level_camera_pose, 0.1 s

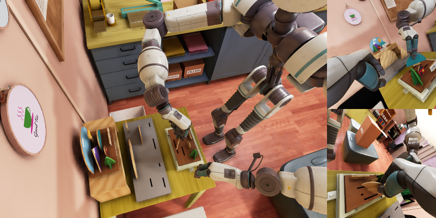R 93 931 431, 1 96 -28, 88 -14 -44, 0, tips 21 48 153, 25 68 155, 9 55 78. L 179 892 240, -45 88 15, 88 46 -9, 13, tips 21 -41 153, 30 -74 155, 6 -75 154. Base. Camera 1039, 1 85 53, 100 -1 0
R523733358501596472588486456000t500500500i500500500m500500500 L545723310455588515588546491013t500500500i500500500m500500500 B500500500

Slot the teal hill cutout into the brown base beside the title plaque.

R526733362511596474598485485000t502511497i502488495 Lm500501500
